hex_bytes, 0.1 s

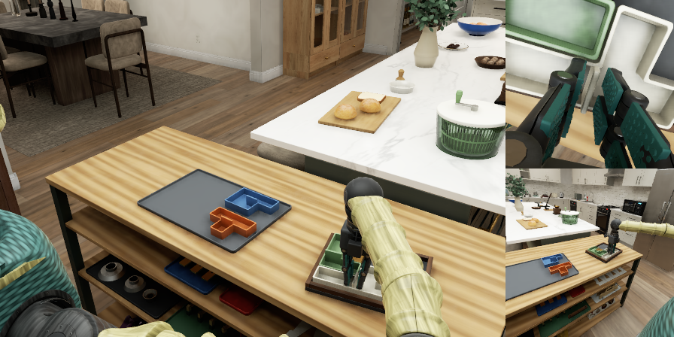R 236 783 883, 0 100 0, 91 -1 -42, 20. Camera 846, -1 47 88, 100 2 0

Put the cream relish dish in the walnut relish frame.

800800800800800800B92
